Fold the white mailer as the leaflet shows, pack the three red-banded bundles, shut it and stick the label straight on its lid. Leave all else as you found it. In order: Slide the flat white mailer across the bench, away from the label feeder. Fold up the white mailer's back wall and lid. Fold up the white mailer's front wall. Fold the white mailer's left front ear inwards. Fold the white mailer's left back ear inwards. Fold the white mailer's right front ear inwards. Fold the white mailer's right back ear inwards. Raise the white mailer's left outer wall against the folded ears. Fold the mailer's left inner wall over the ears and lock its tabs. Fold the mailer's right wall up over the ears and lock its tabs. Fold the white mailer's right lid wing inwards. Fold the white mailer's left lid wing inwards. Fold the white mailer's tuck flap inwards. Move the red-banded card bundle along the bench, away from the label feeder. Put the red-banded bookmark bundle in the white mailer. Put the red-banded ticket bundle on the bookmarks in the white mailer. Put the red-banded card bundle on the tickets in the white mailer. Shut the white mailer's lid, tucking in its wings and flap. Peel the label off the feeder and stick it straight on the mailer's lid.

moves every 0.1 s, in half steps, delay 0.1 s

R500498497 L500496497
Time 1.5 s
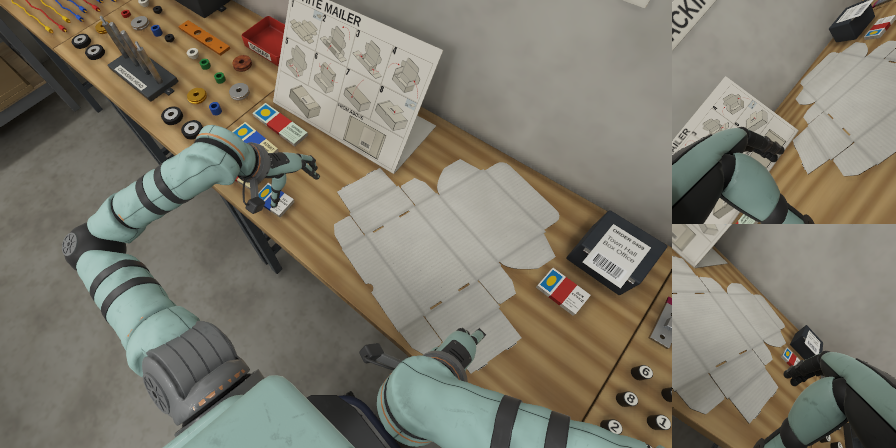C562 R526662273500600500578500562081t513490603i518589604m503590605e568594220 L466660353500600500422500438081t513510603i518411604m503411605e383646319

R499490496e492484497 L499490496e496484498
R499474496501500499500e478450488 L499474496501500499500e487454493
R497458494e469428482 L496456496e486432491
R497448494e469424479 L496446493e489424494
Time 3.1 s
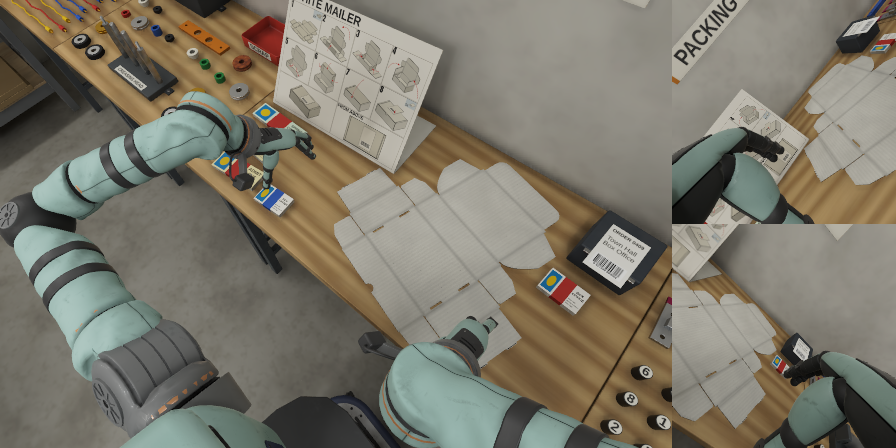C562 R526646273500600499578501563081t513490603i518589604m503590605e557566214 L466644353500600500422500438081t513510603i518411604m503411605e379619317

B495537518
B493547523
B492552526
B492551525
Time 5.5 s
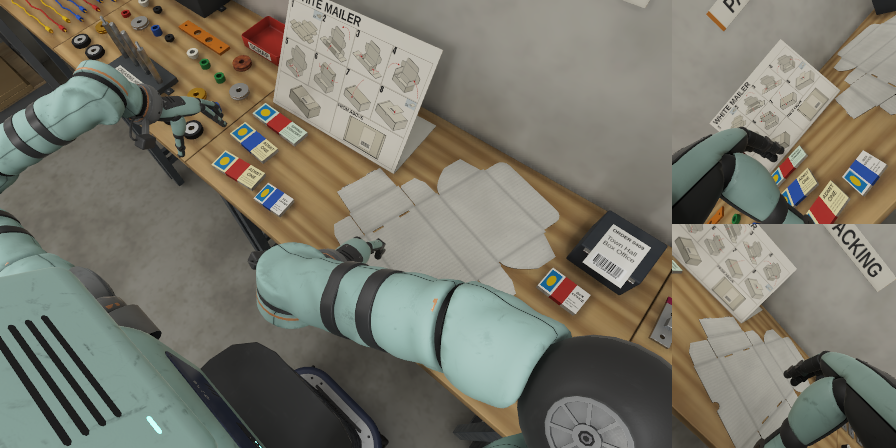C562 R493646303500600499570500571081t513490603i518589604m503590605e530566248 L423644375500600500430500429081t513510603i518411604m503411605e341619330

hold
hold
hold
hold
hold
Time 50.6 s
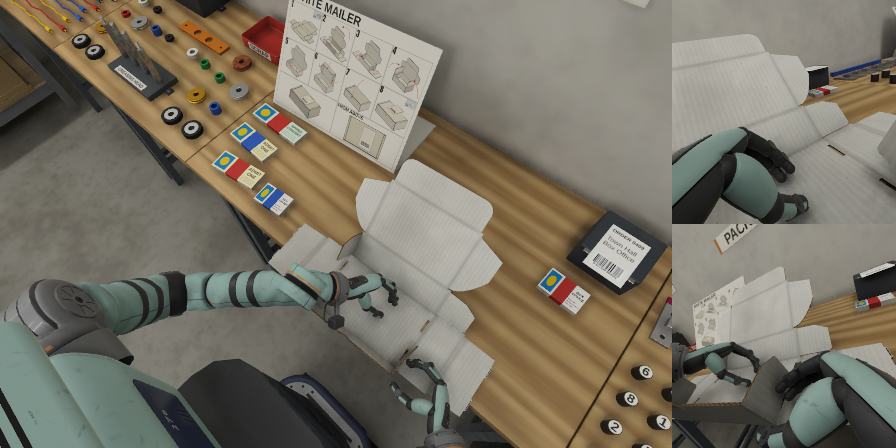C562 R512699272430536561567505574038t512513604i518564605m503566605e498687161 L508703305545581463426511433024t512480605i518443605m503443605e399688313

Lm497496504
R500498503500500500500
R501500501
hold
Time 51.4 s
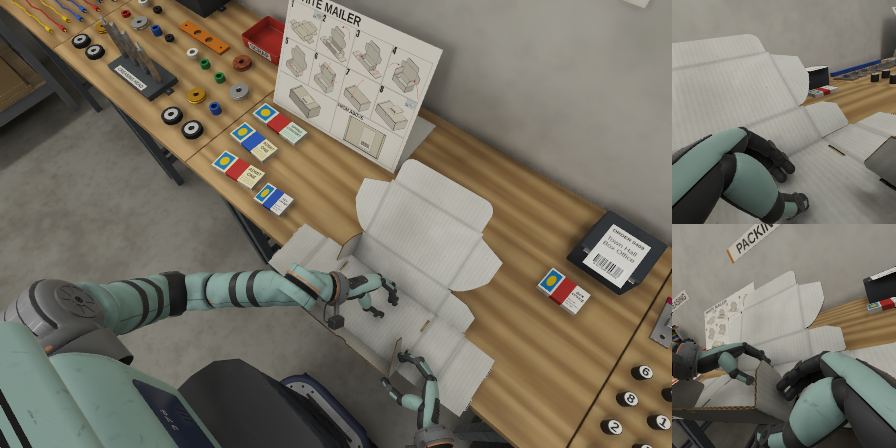C562 R509699274429534562566500575040t513514604i518566605m503566605e495688162 L507703305545581463426511433023t513479605i518443605m503443605e399688313

R483500523t500512500i500488500m500488500 Lm497495504
R480500531i500488500m500488500
R480498534t500504500i500495500m501500500
R483498531t502504499i500500499m501501499
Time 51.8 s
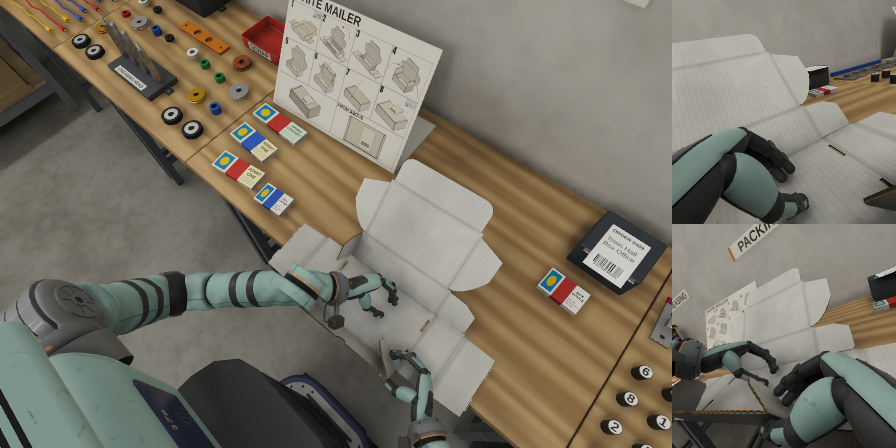C562 R506699277429534562566500575022t512521605i518556605m503556606e494689165 L507703305545581463426511433023t513479605i518443605m504443605e399688313

R486498525t502508498i500499499m500500499
R492498517t502512497i500494498m500493498
Ri500493499m500493499
Rt502510498i500494499
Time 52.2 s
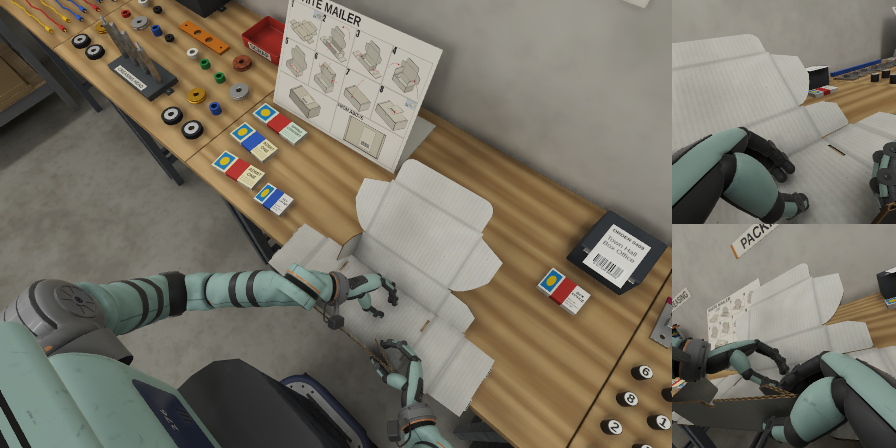C562 R503699282429534562566500576018t512524604i518554604m503555605e493691170 L507703305545581463426511433023t513479605i518443605m504443605e399688313

Rt502509498i499496499 Lm497495504
Rt501510497i499495498m500497499
R504498501i500496499
R523500489t500503499i500499500m500499500
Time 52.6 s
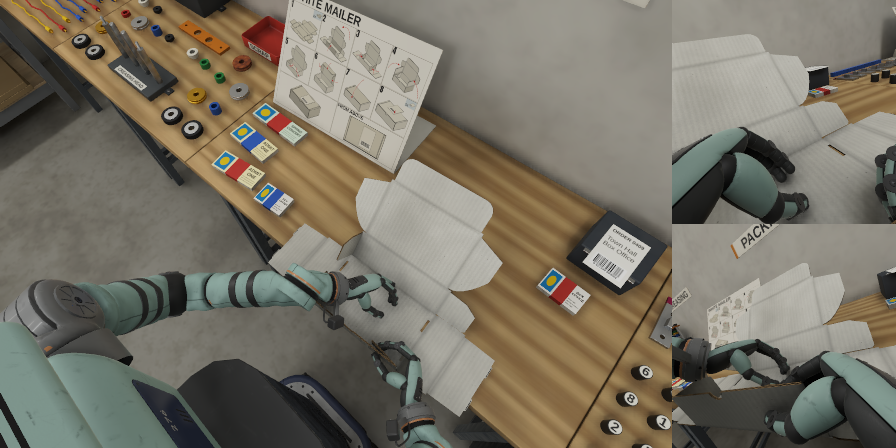C562 R503699282429534562566500576007t513529603i517549603m504550604e493691170 L507703305545581463426511433023t513479605i518443605m504443605e399688313

R545500469t500498501i501502501m500502501e524484473 Lm497495503
R562498458t500497500i500503500m500503500e530480468
R567500456t500497500i500503500m500504500e531478469
R571500472496502504500t500498499i500503500m500504500
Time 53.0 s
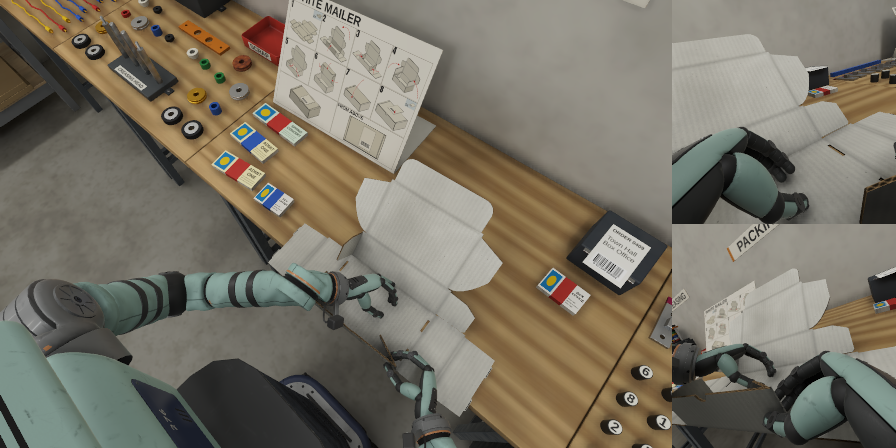C562 R510699276429534562566500576011t513526604i518550604m504550604e497688165 L507703305545581463426511433023t513479605i518443605m504443605e399688313

R578498493492502508500t500495500i500507501m500508501
R583498518487504513500t500490501i500512501m500511501
R585496540484506516500t500490501i500511501m500510501 Lm497495504
R583496552483506517500
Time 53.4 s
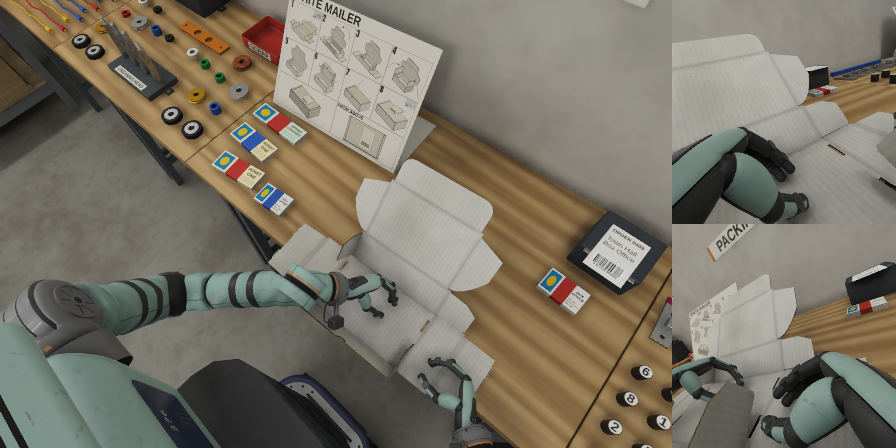C562 R527699274428533561566508574023t513522604i518557605m503558605e509684165 L507703305545581463426511433023t513479605i518443605m503443605e399688313

R583496558482506518500
R581498561482506516500t500498500i500502500e564480572
R578498558484506513500
R568502554496506501500
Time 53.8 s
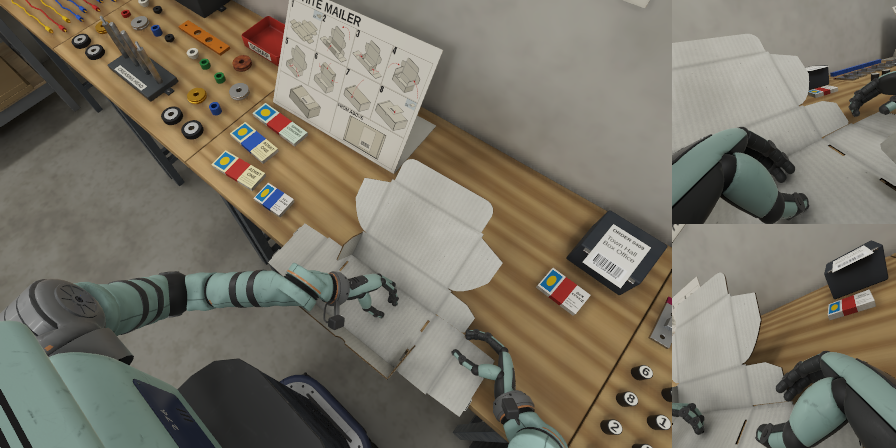C562 R545698286426531559567526570037t513515604i518564605m503564605e525679180 L508703305545581463426511433023t513479605i518443605m503443605e399688313

R557506548507506487500
R537510537516504479500
R520512525521502476500
R514512520524502473500 Lm497493505
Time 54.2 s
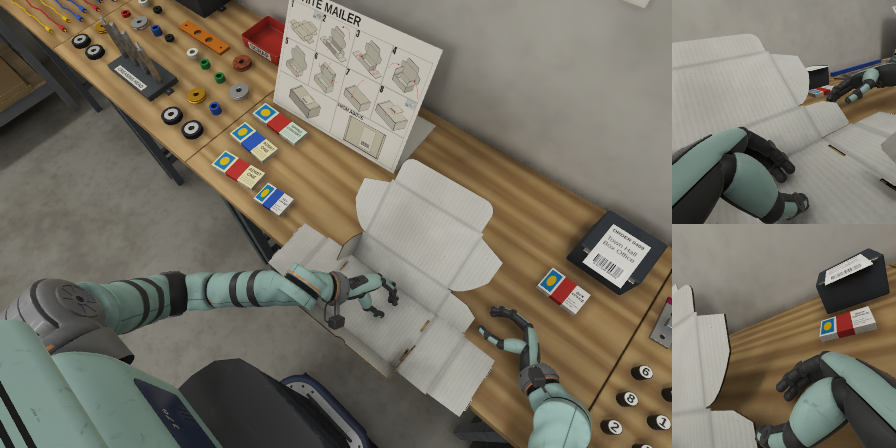C562 R557699296429533563570520569038t512514604i518565605m503565605e529678193 L508703305545581463426511433023t513479605i518443605m503444605e399688313

R511512520523502475500
R486508528514500483500
R455504537
R450498524494500506500
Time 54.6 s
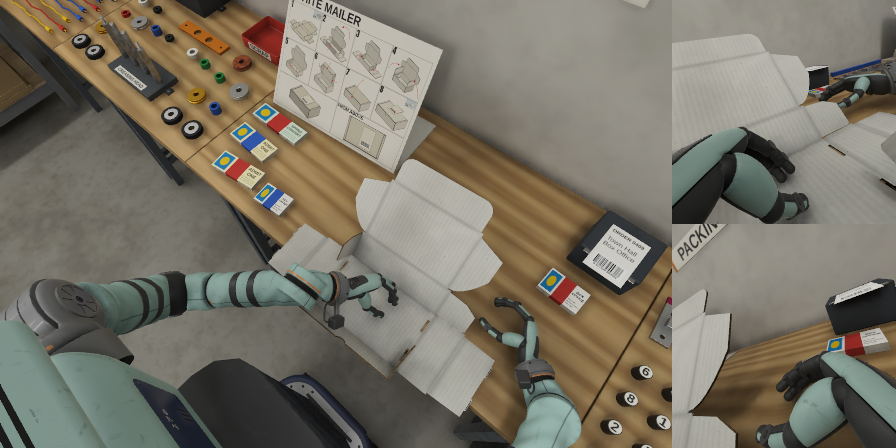C562 R558702301435534568572498570038t512514604i518565605m503565605e523683200 L508703305545581463426511433023t513479605i518443605m503444605e399688313

R465492501483502517500 Lm497492504
R475492489479500524500
R476492484477498525500
R469488489479494524500
